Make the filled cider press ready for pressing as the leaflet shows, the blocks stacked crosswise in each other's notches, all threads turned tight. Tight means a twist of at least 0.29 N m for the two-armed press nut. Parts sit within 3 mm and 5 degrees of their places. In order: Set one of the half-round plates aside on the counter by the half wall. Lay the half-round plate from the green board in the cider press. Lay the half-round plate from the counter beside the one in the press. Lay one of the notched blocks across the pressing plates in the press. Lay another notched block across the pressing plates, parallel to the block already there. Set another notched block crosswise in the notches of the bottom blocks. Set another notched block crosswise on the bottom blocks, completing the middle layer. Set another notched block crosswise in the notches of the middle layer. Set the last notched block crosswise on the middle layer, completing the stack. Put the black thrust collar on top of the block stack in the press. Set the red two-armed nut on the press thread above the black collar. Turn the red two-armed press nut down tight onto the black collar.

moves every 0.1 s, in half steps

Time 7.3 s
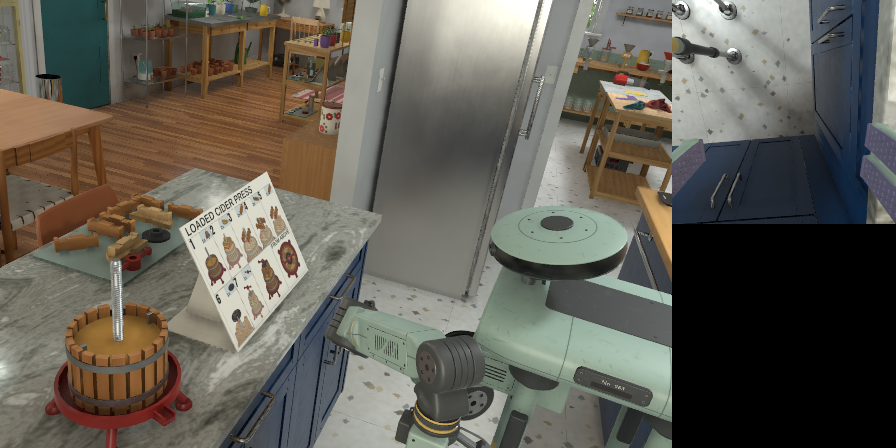C524 R554676403500600500459500409120e531657479

hold
R500496500
R500488500e500488500
R500476500e500474500
R500464500e500464500
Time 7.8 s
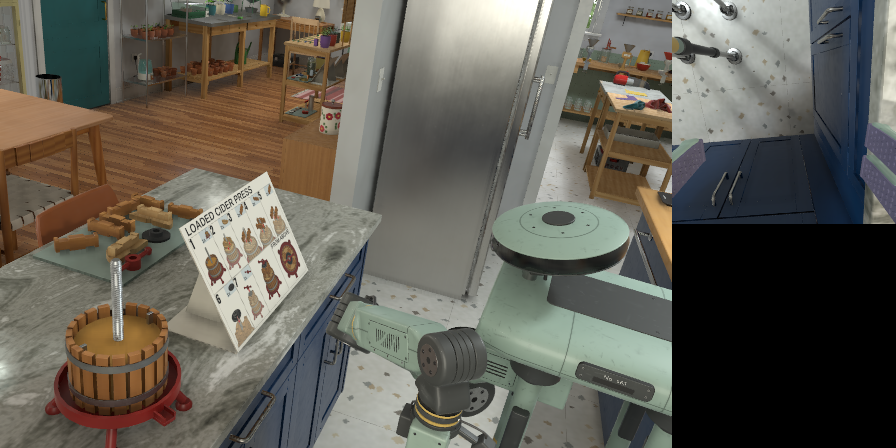C524 R554672403500600500459500409120e531654479

R500456500e502458498
R500450500e504454499
R500454500e502458498
R500458500e500460498
R500460500e500460500
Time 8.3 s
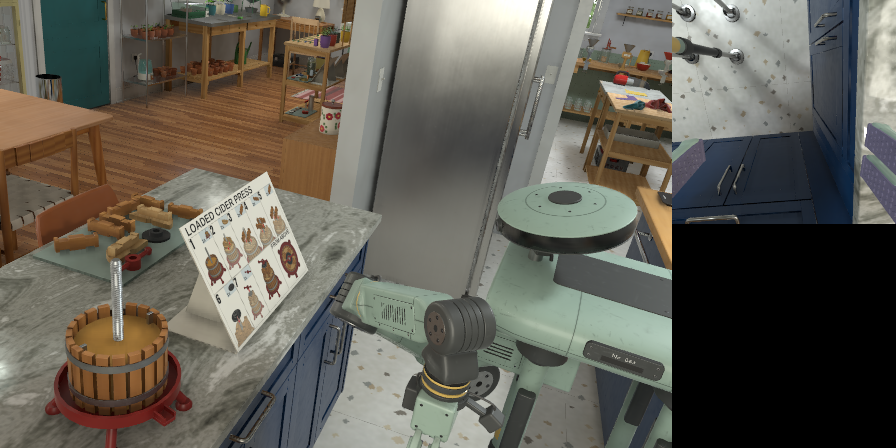C524 R554660403500600500459500409120e532643479

R502462500e500460500
R500462500e500460500
R500462500e498460500
R500456500e500458500
R500460500e500460500
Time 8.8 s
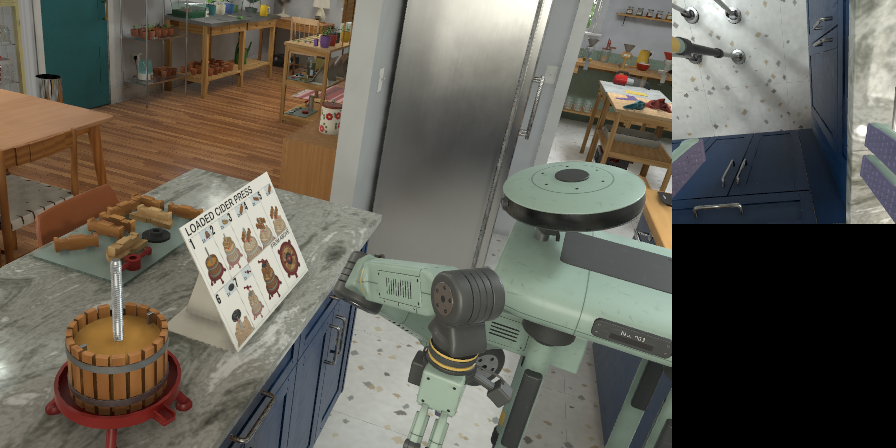C524 R554649403500600500459500409120e532632479

R500460500e500460500
R500460500e500460500
R500458500e500458500
R500462500e500460500
R500464500e500462500
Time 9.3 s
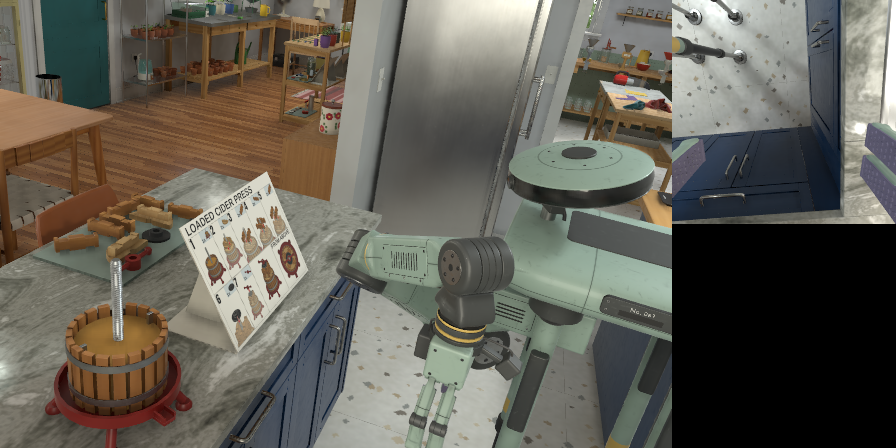C524 R554638403500600500459500409120e532621479

R500464500e500462500
R500468500e496464501
R500478500e493472503
hold
hold
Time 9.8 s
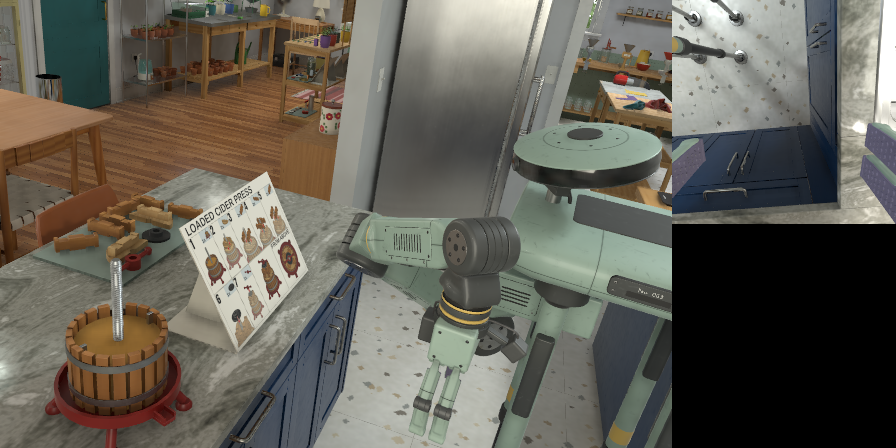C524 R554632403500600500459500409120e531613480

hold
hold
hold
hold
B502498501
B505494502
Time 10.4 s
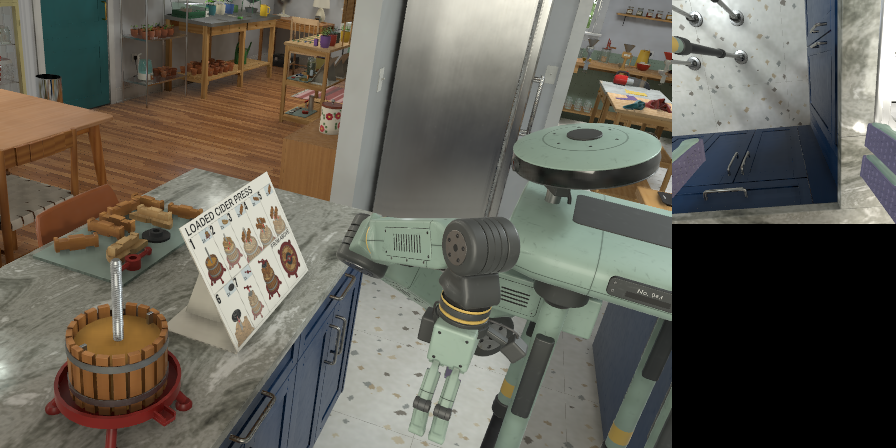C524 R554632403500600500459500409120e531613480

B508489503
B512484505
B516480506
B519476508
B521473509
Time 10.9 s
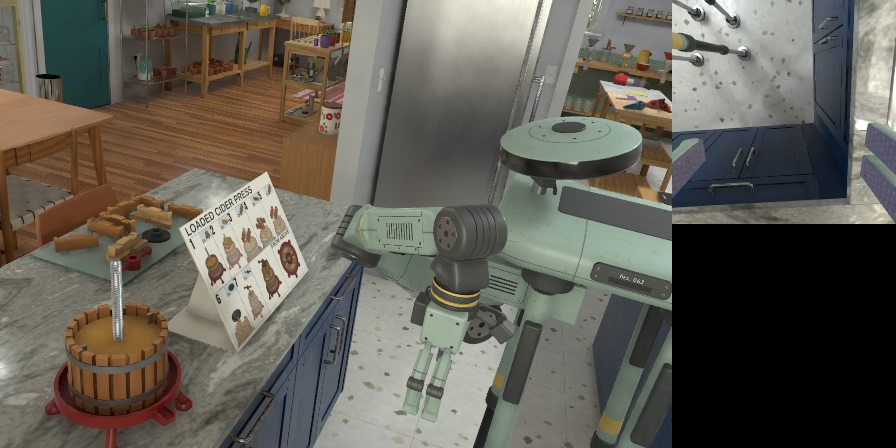C524 R553632414500600500461500408120e528613488

B524469510
B526466511
B529463512
B531461513
B533459513
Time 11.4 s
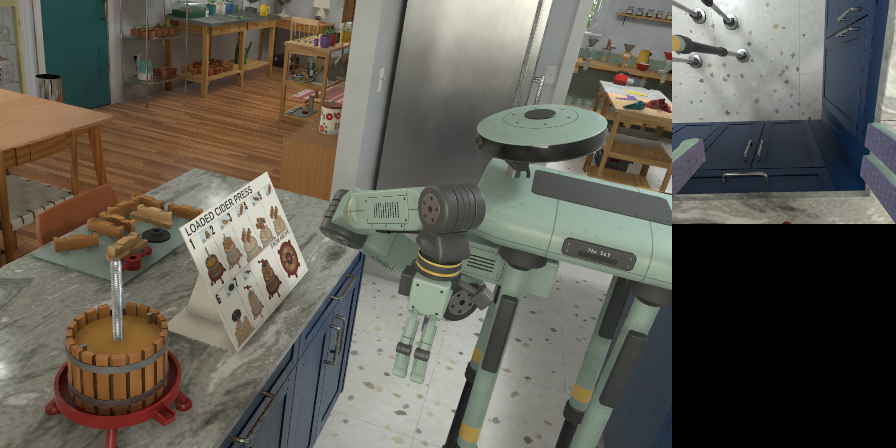C524 R550632433500600500465500406120e522613506

B533458513
B534457514
B534456515
B534457514
B534457514
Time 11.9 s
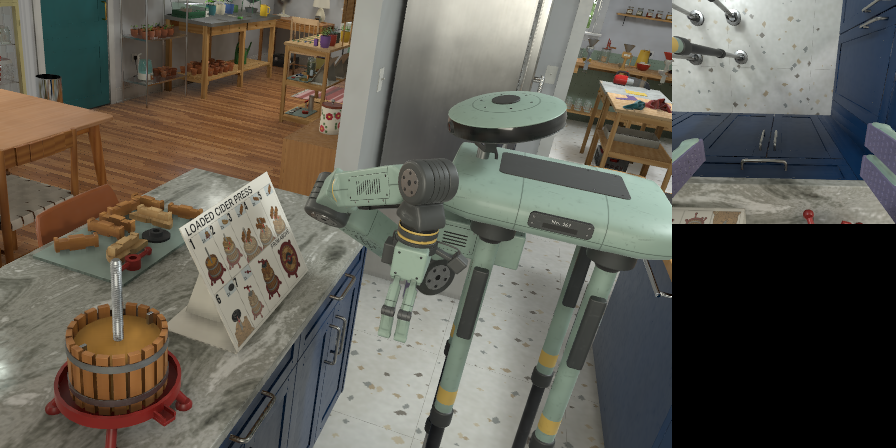C524 R545632457500600500470500404120e514613528

B534458513
B533459513
B531461513
B528463512
B526466511
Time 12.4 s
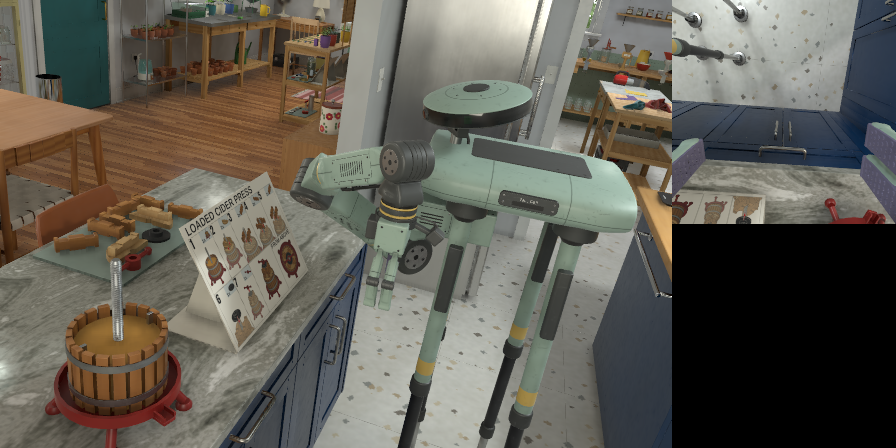C524 R540632478500600500475500403120e505613548

B524469510
B522472509
B519476508
B515481506
B512485505
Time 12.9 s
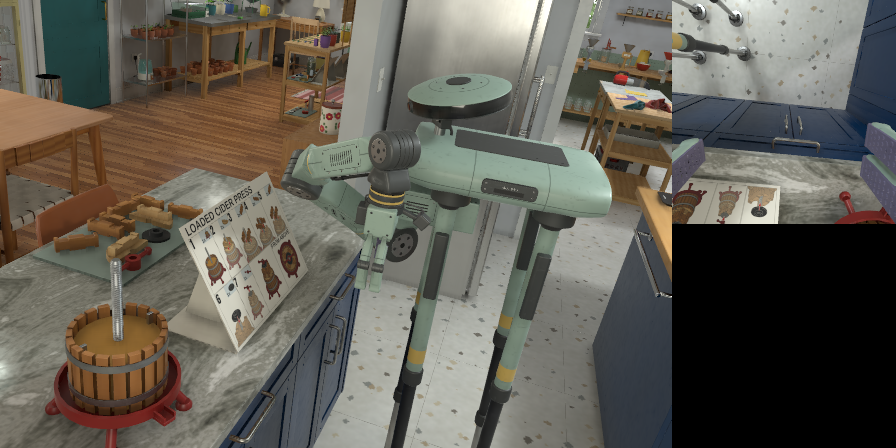C524 R536632491500600500478500402120e498613561

B508489503
B505493502
hold
hold
hold
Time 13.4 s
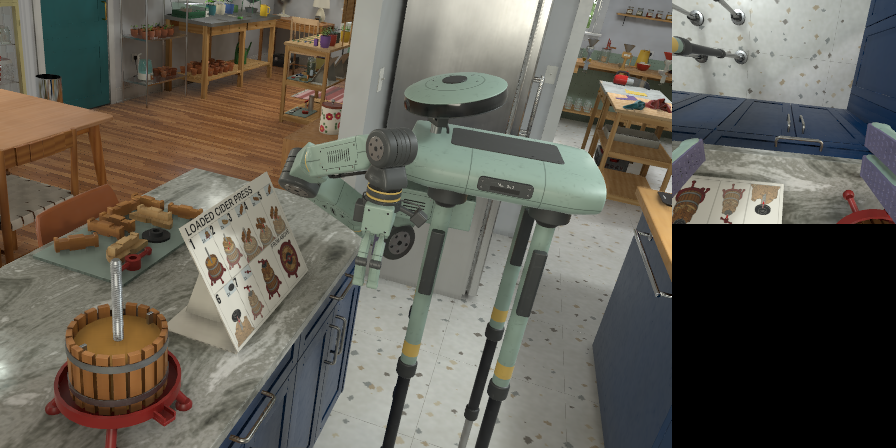C524 R535632493500600500478500402120e497613564

hold
hold
R513506505494502501500
R526510512489504504500
R521500525485506505500
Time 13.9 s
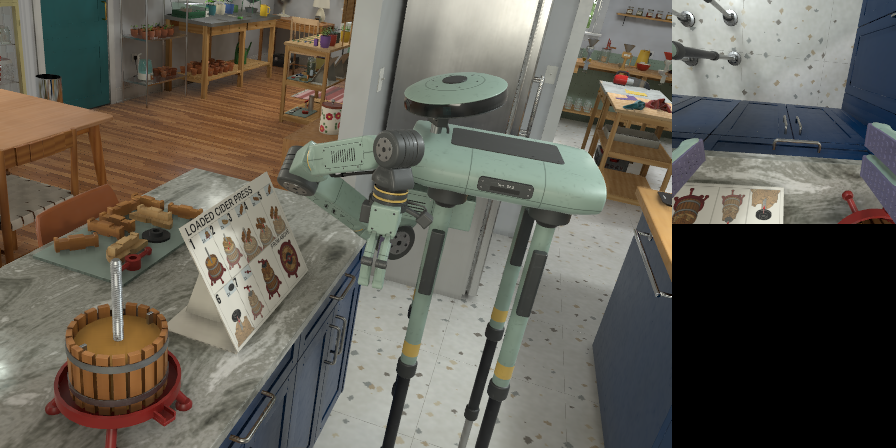C524 R539634495498600495477494403120e496613565

R508482539482508506500
R492462558478512507500e475486568
R476448571474514509500e471492578
R463440576474516509500e471494586
R455440574476518507500e479494586
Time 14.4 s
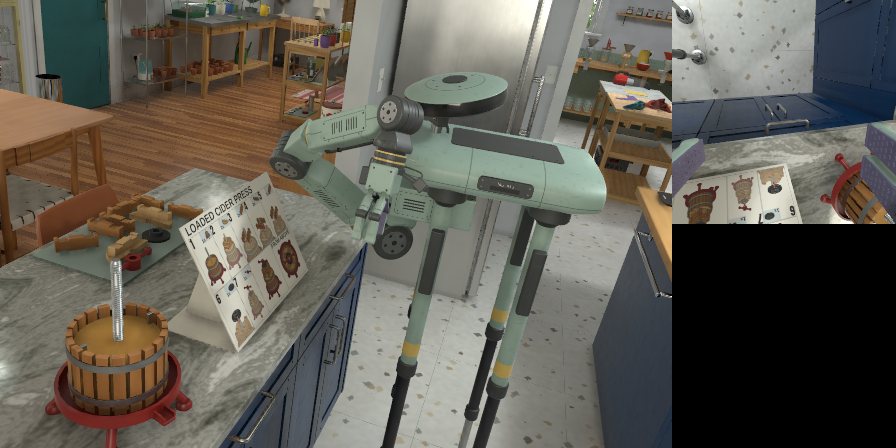C524 R533621512489595472466470411120e489610584

R449440573478520507500e484496582
R443442572482522506500e490498576
R440442569485524505500e492500572
R434446567487524503500
R430450567487524503500e502500576
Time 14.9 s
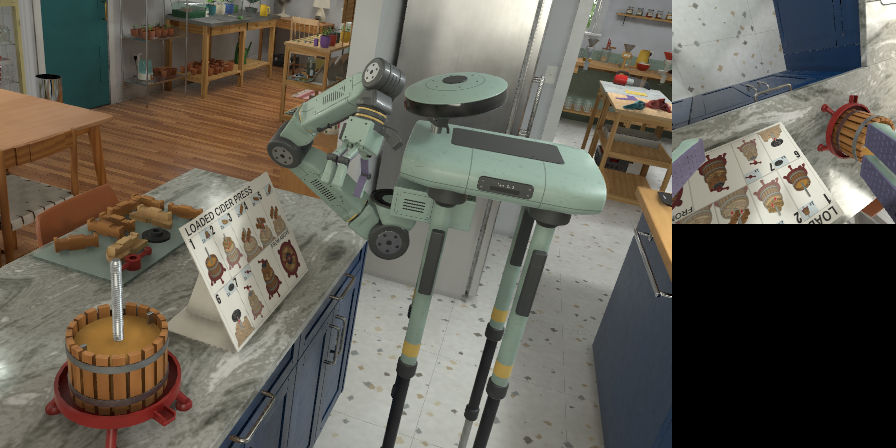C524 R517606531477589460451454426120e486610605

R422452565487524501500e507496588
R419460562489524502500e511498582
R416468557492524500500e514502579
R410476554492524498500e522502585
R405482553490524498500e517510573
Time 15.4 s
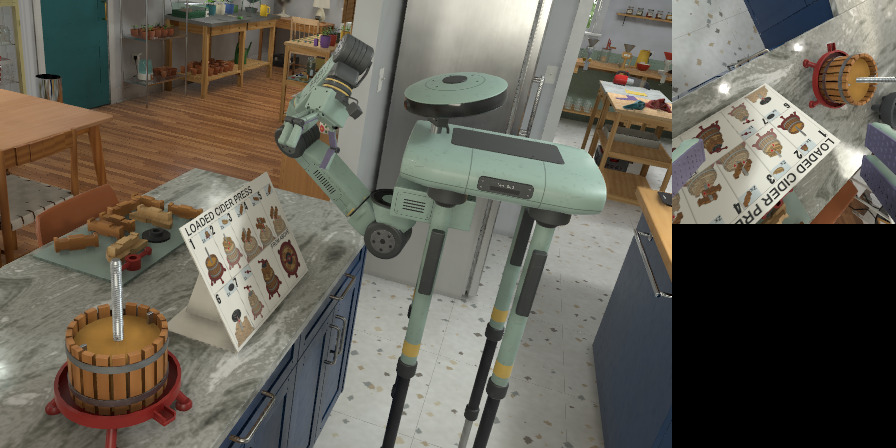C524 R495597546469585457436448444120e489610628

R401492548490524498500e516514567
R401502540491524496460e515514561
R398510537491524496460
R400516536491520494460
R399522531490520492460
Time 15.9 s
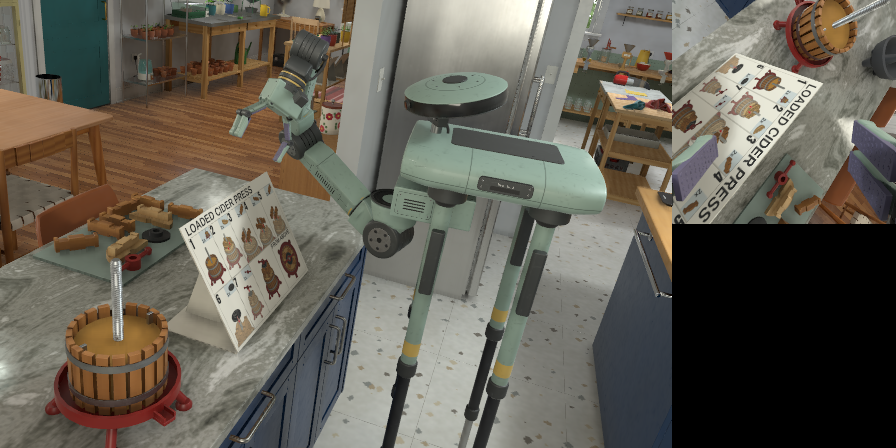C524 R467599557465583457423448463101e491616642

R400528527490520492460
R404534526490518492460
R404538526490518490460
R402542526490518488460e480542506
R405544524488516487500
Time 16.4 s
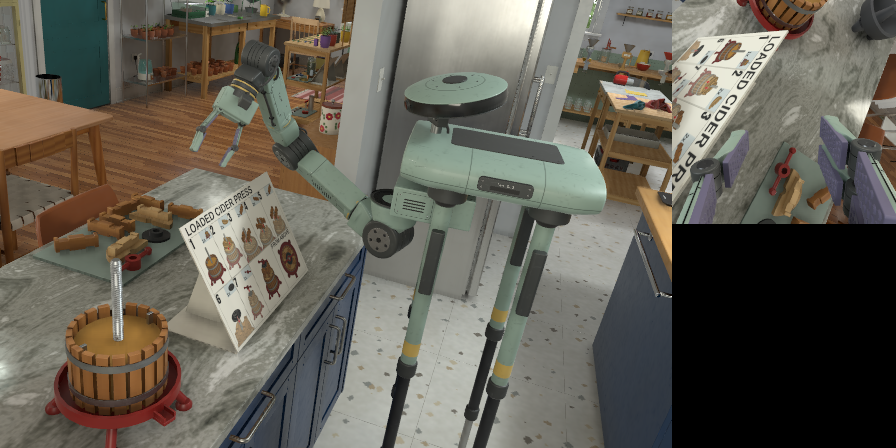C524 R441609564466582455413454482055e487626646

R409548525489516485500
R408552527489516485500
R412554530489516485500
R417556533489516485500
R420558538489516483500
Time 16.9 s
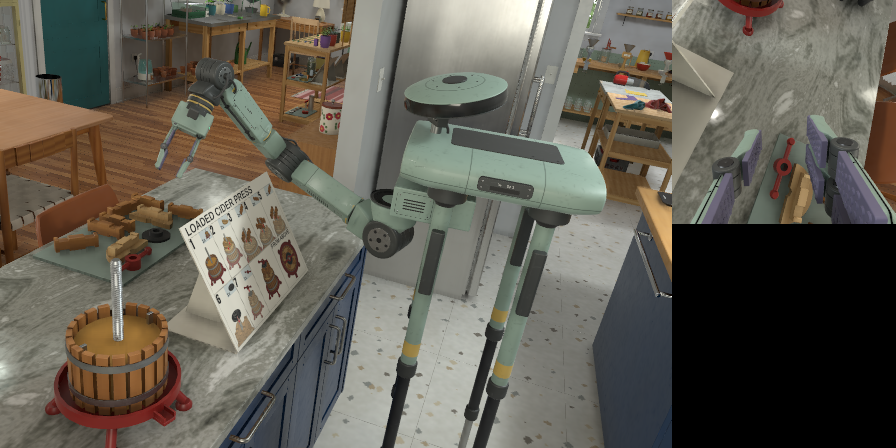C524 R417623573472582451406467499038e482636646

R426562541491514484500
R429568544491514484500
R436570548491516484500e489544502
R441574553491516484500
R445576556491514484500
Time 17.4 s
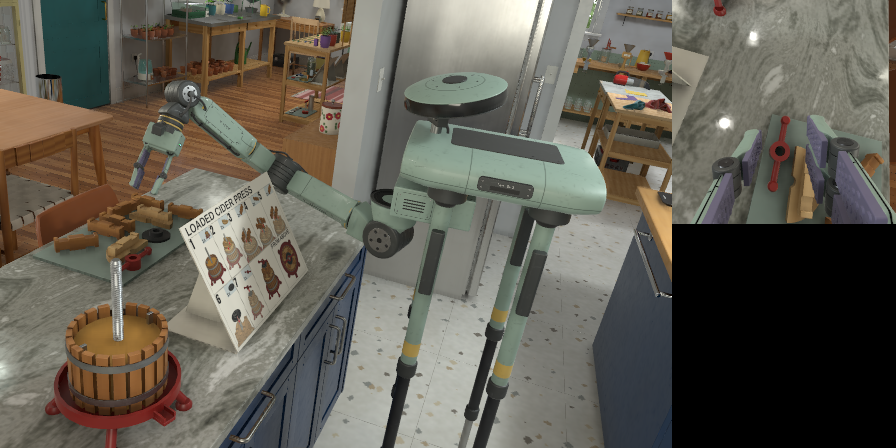C524 R400642586479582447402483514038e479646646

R451578557491514484500
R455580556491514486500
R459580555491514486500
R462582553493512486500
R470578545496510491500
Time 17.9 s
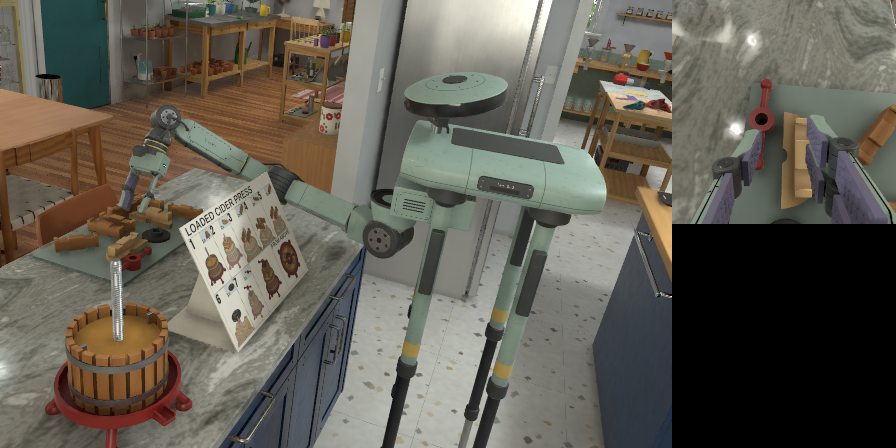C524 R388664600484580442403499526038e478655647

R479572532497506495500
R487556522
R494542511
R497522503
hold
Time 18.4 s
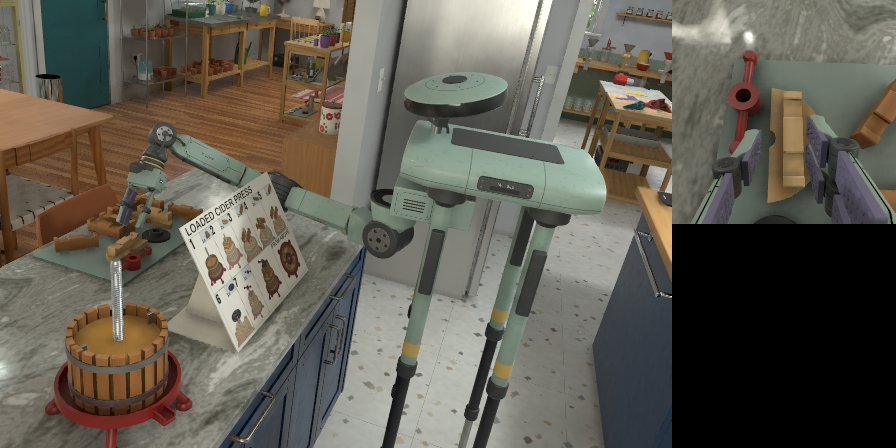C524 R386675604484580442404500528038e478662649

hold
hold
R494502499
R490506498
R488508497
R488508499
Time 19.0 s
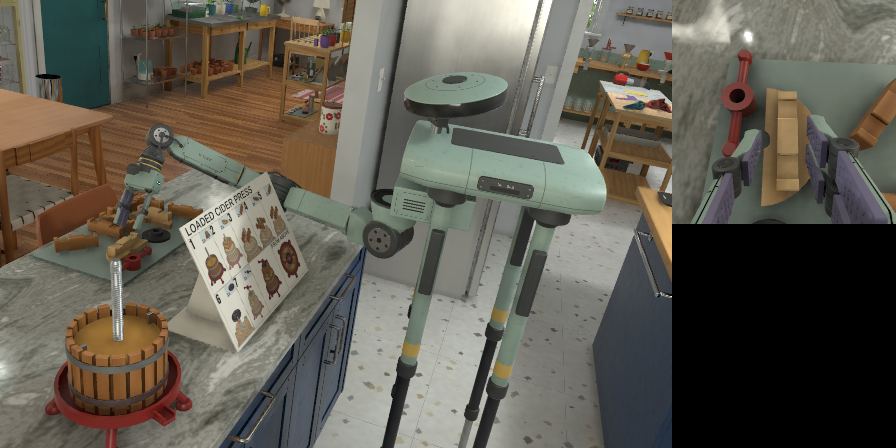C524 R384677604484580442404500528038e477661647

R492514500
R498524502
R500534500
R500538500
R500534500
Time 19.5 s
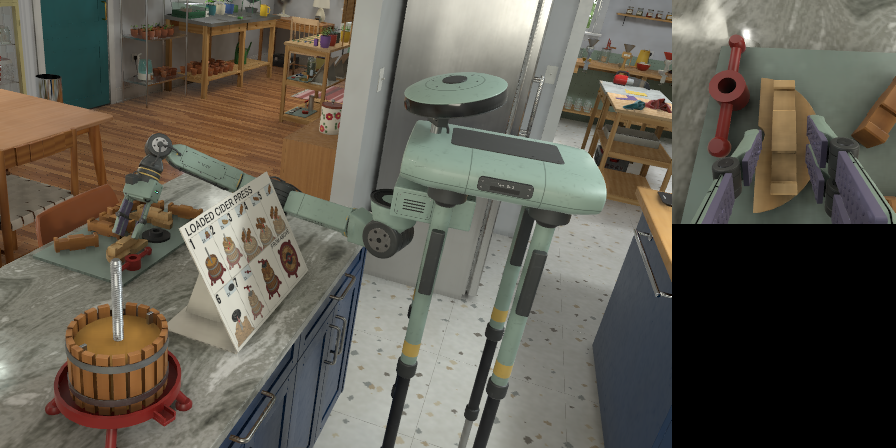C524 R383684604483580442404500528038e478665647

R500524500
R500514500
hold
hold
R500498500502500500462
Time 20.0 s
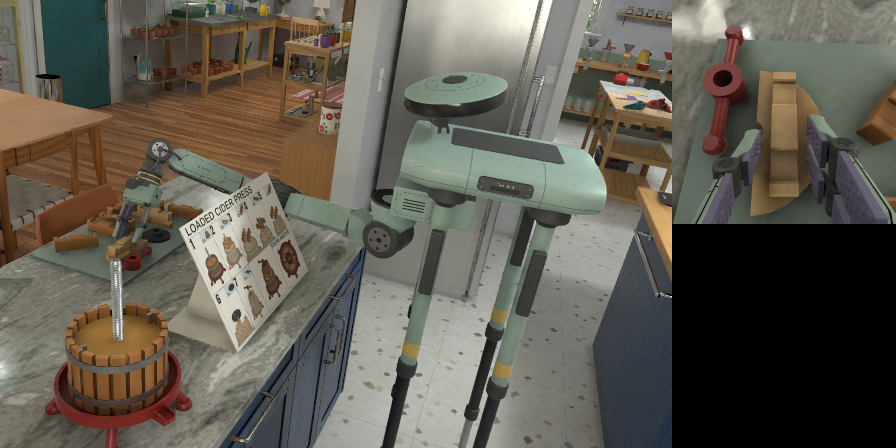C524 R383687604483580442404500528038e478667648

hold
hold
hold
hold
hold
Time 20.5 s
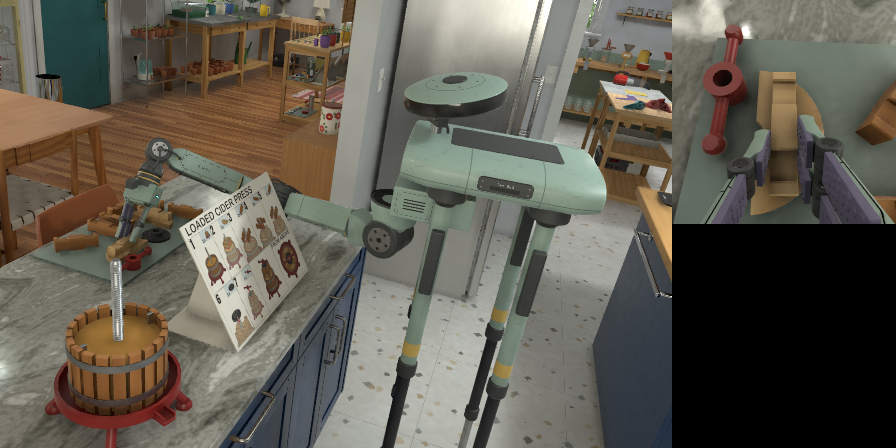C524 R383687604483580443404500528022e478667648

hold
hold
hold
hold
R500478500
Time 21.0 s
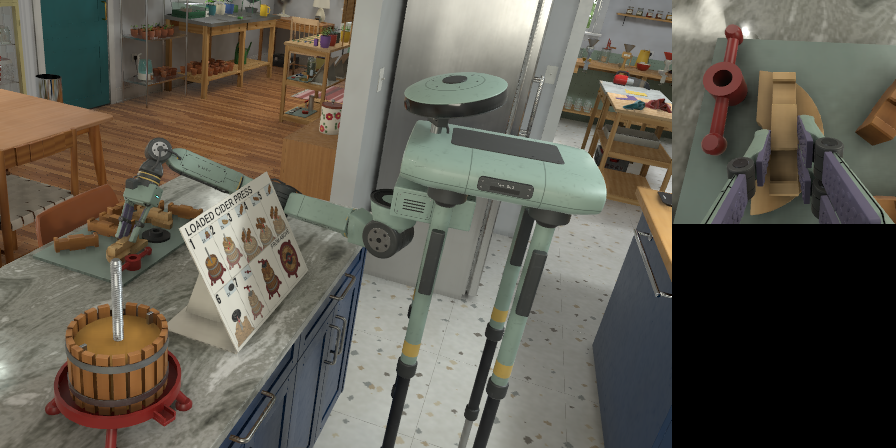C524 R383686604483580443404500528022e478667648

R500456500
R502442500
R505444505
R515454518
R528466531
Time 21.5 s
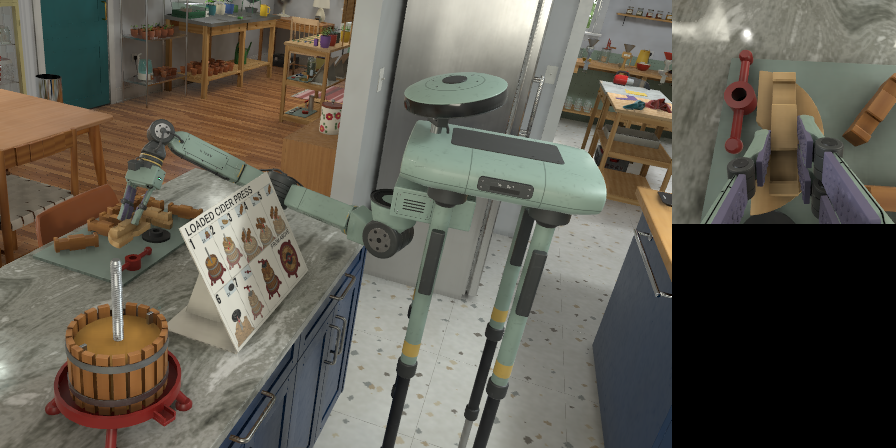C524 R385673606483580443404500528022e478659647

R548474551498498500500e528518549
R561482567498496500500e538524561
R569488578500496500500
R572490581500494498500
R568494580500492498500e550506562
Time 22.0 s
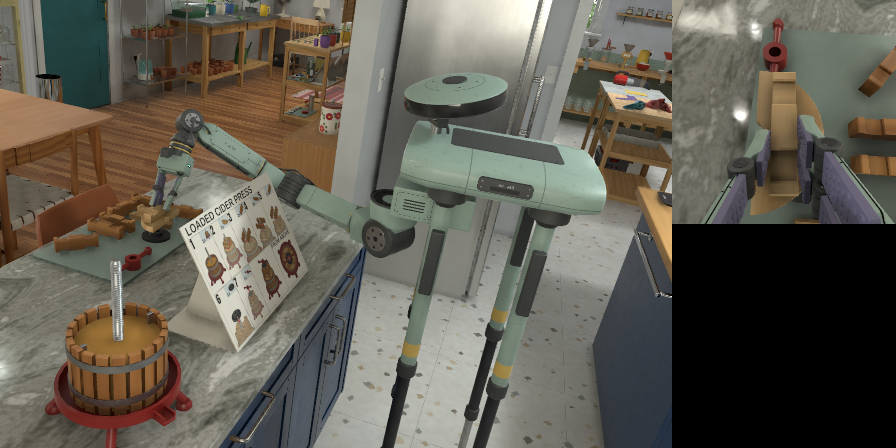C524 R402669625484580442403499525022e489664664

R568498584500492498500e562486565
R569502587500492498500e566480564
R569502587500490498500e564478555
R566504584500488498500e564476547
R567504586500488500500e568468546
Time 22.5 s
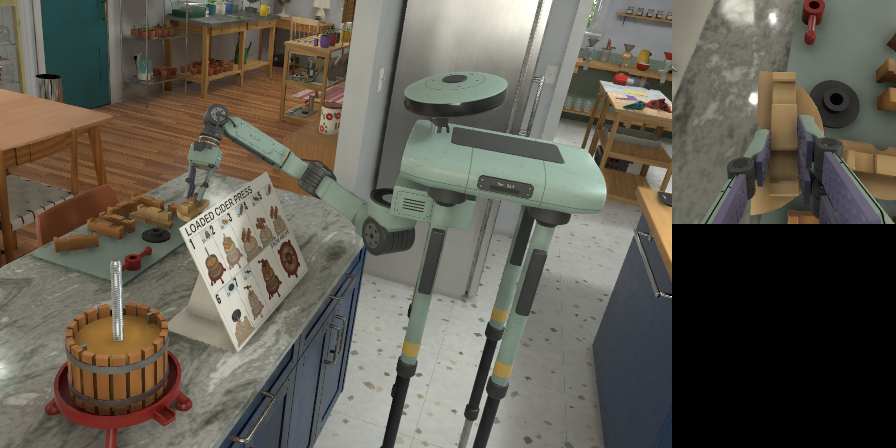C524 R420669648490581442401499516022e506660680

R570508585498488500500e569472540
R568508584498486498500e561466530
R567508586500486498500e558460525
R570506585500486500500e553462522
R570510583500486500500e554464516
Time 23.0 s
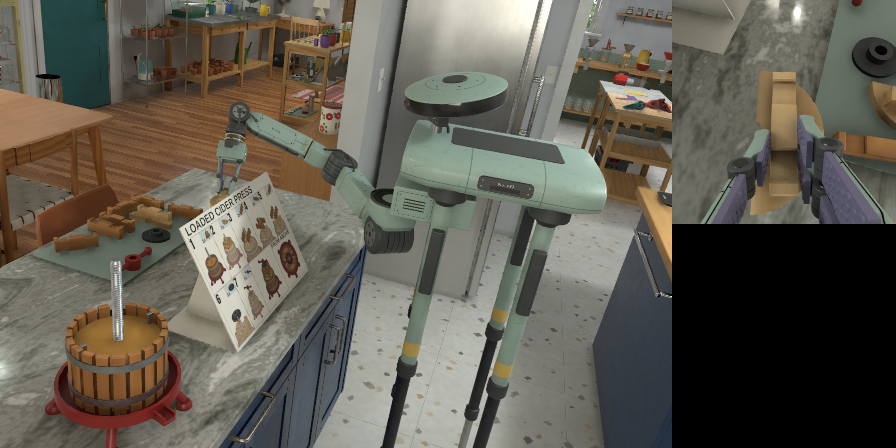C524 R438672671497580440400499504022e523651688

R568512582500486500500e549464511
R566516580500488498500e537470508
R565520578500488498500e534476505
R559528568500490500500e529484506
R547532555500494500500e525500507
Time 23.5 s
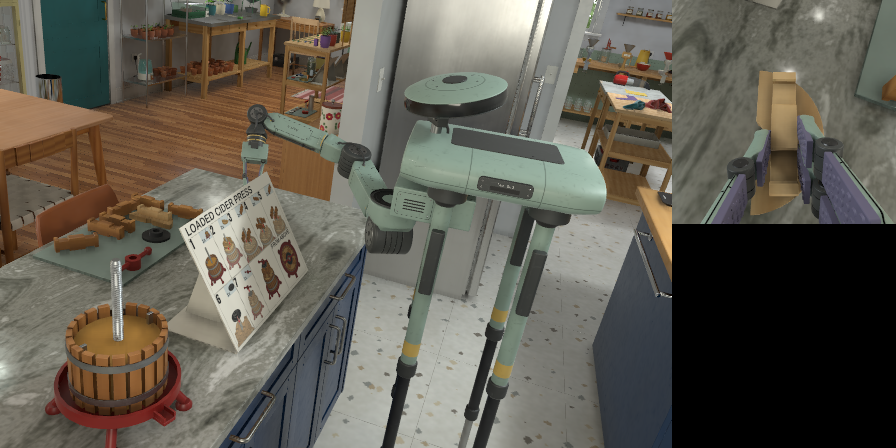C524 R455678690503580440400499494022e534644691

R529536535
R515534518
R503520505
hold
R500500500
hold
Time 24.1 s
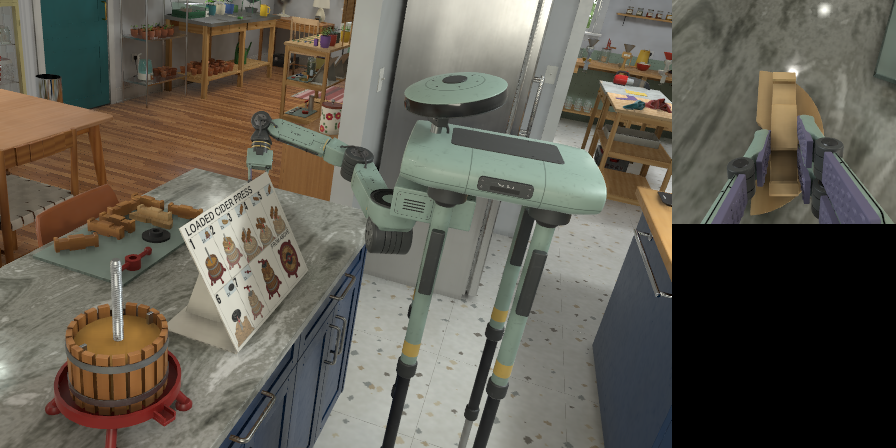C524 R458683694504580440400500493022e536647692

R500502500
R500508500
R500518500
R500522500
R500522500
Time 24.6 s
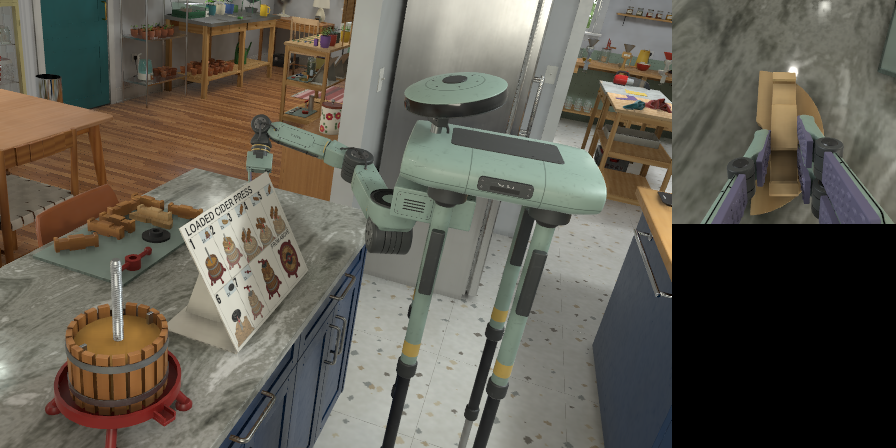C524 R458686694504580440400500494022e537649692

R500518500
R500514500
R500508500
hold
hold
R502504500502500500514
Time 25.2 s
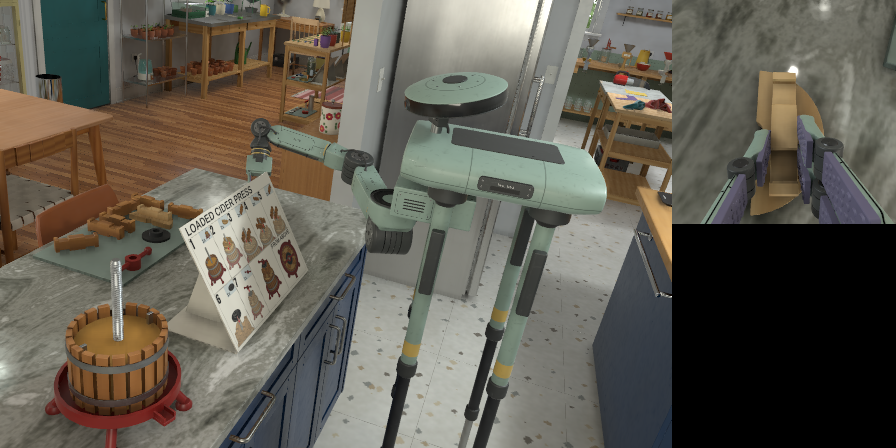C524 R458689694504580440400500493022e537650693

hold
hold
hold
hold
hold
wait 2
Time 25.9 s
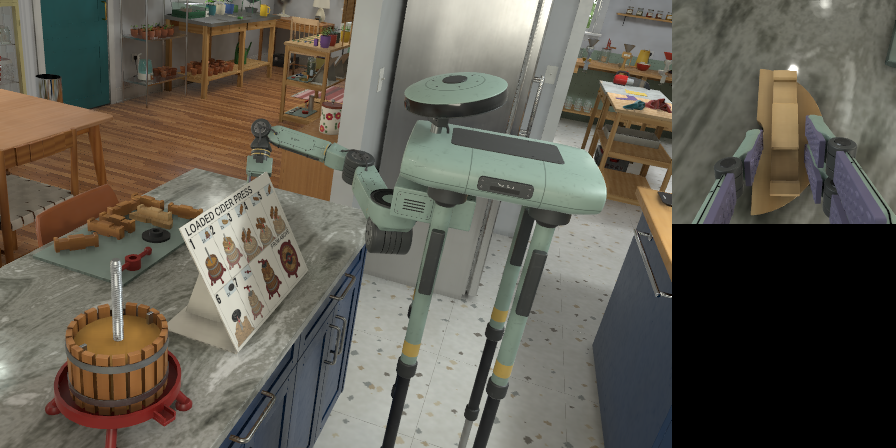C524 R458690694503581441400499493036e538650693

R498478500
R498458500
R498446500500504500500
R493444496500512500500
R476452487502522498500
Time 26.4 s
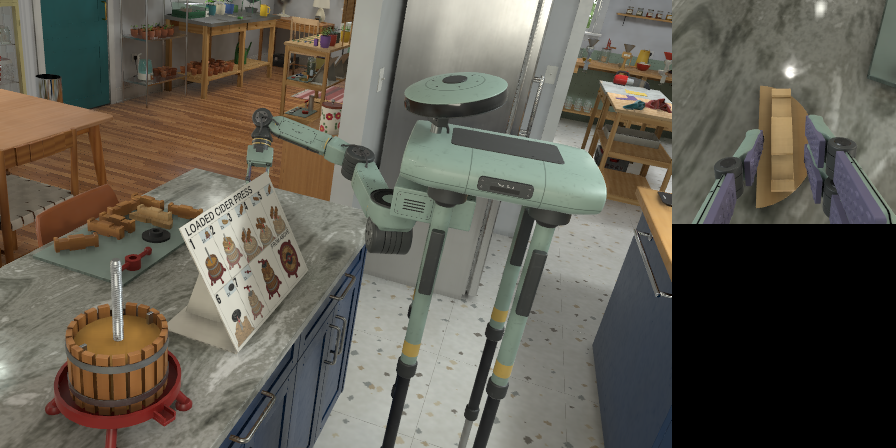C524 R457679694501581441400499498036e537645692

R458464477504532499500
R446472468504540499500e510470494
R444480467506546499500e515468495
R443486469506548499500e520470494
R445488470506548499500
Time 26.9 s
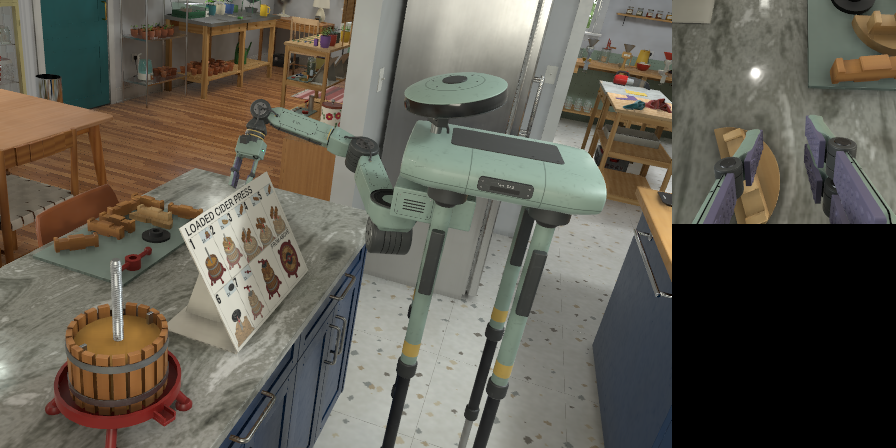C524 R444672686482584448406500533036e539637690

R449492470504548499500
R453494471504548499503e513478495
R453494471504550499500e509482496
R453494471504548499500e498492498
R455494472505548497500e492500498
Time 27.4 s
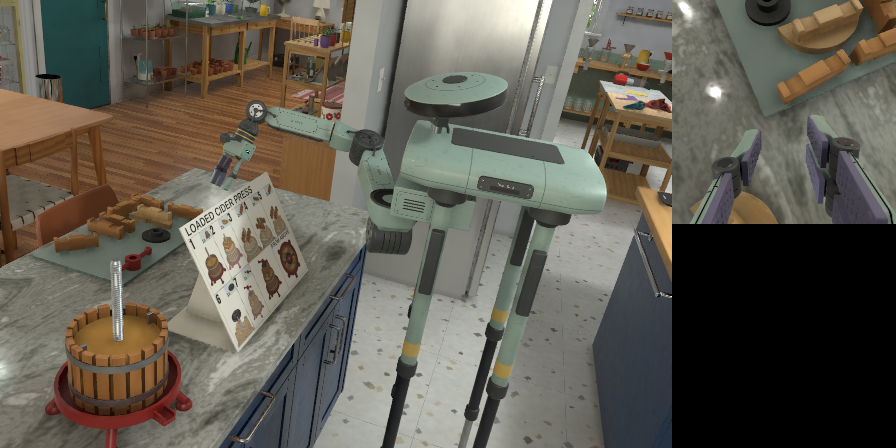C524 R431670678464586465430500571039e541632689

R457494472503548497500e486502497
R455494470502548498500e480502496
R455496470502548498500e473502494
R454496467500548498500e463502492
R454496467501548496500e454502488
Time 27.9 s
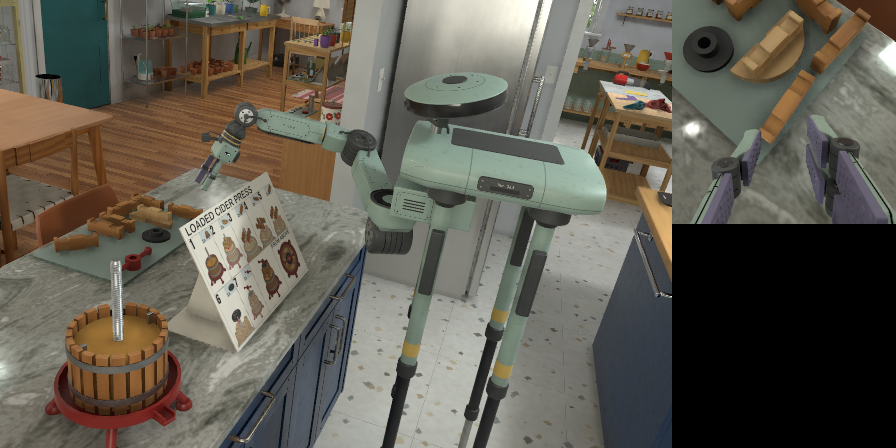C524 R419669670456588484467500594039e534632687

R452496467501548496500e449500483
R450496465500548498500e442494475
R448498464500550498500e435500471
R447500462501550496500e426506465
R441504459501548496500e420496454
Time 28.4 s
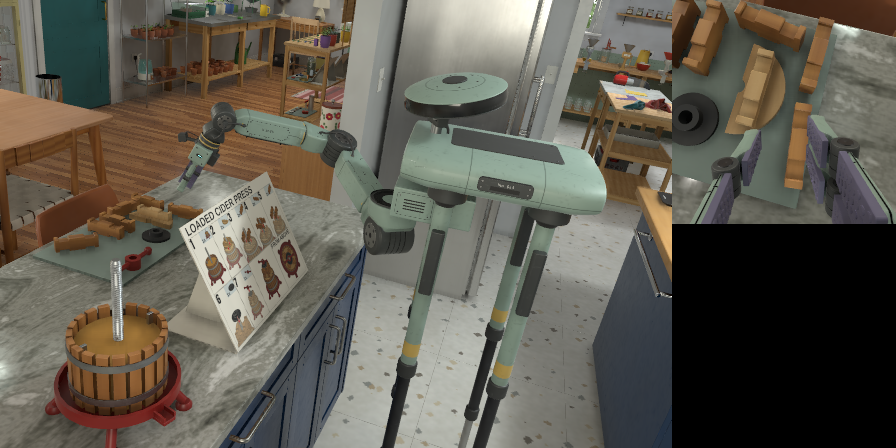C524 R405668661457590505511500599039e517633680

R440510456500544498500e422490446
R447520462500528500500
R461532473500510500500
R477538485
R488536491
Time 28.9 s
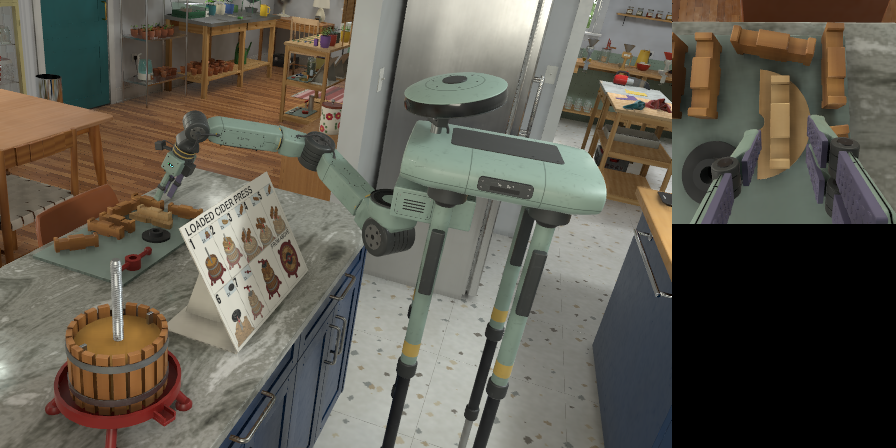C524 R393674652460591513532500595039e503634670

R497522497
hold
hold
hold
R500512498
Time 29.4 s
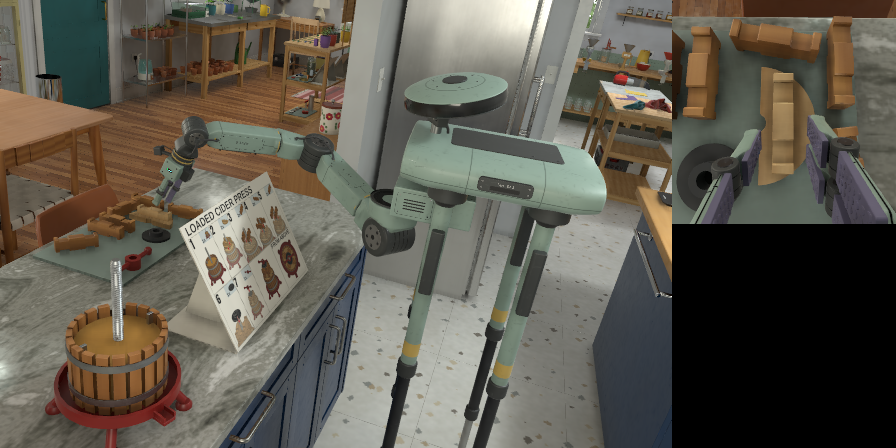C524 R393677652460591513532500595039e502635671

R500524498
R500534500
R500538500
R500534500
R500524500
